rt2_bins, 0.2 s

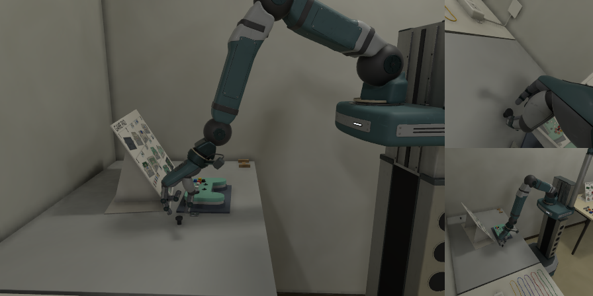R 615 76 823, 0 0 -100, 99 11 0, 18, tips 15 24 124, 15 70 126, 6 44 75. Base. Camera 516 865 1178, -3 -97 -23, -100 3 -1

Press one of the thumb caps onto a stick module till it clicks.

0 127 129 118 128 128 130 208 128 128 128 128 128 128 128 128 128 128 128 128
